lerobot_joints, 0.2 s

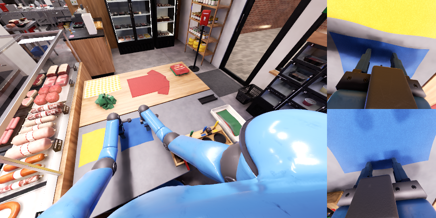R joints -15 33 54 0 -88 -74, 605 -74 22, 0 0 -100, 100 -2 0, 56. L joints -9 31 58 0 -89 98, 610 129 22, 0 0 -100, 100 -2 0, 56. Torso joints 716. Base. Camera 102 -28 838, 60 -23 -77, -36 -93 0
{"right_j1.pos": -15.1, "right_j2.pos": 33.1, "right_j3.pos": 54.4, "right_j4.pos": 0.0, "right_j5.pos": -87.6, "right_j6.pos": -73.6, "right_grip.pos": 60, "left_j1.pos": -9.2, "left_j2.pos": 31.2, "left_j3.pos": 57.6, "left_j4.pos": 0.2, "left_j5.pos": -88.8, "left_j6.pos": 97.8, "left_grip.pos": 60, "t1.pos": 716.3, "forward.pos": 0.0, "left.pos": 0.0, "turn_left.pos": 0.0}

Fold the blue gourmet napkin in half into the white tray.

{"right_j1.pos": -15.2, "right_j2.pos": 32.8, "right_j3.pos": 54.4, "right_j4.pos": -0.1, "right_j5.pos": -87.2, "right_j6.pos": -73.5, "right_grip.pos": 60, "left_j1.pos": -9.3, "left_j2.pos": 31.4, "left_j3.pos": 56.8, "left_j4.pos": -0.1, "left_j5.pos": -88.1, "left_j6.pos": 97.9, "left_grip.pos": 60, "t1.pos": 716.2, "forward.pos": 0.1, "left.pos": -0.2, "turn_left.pos": 0.0}
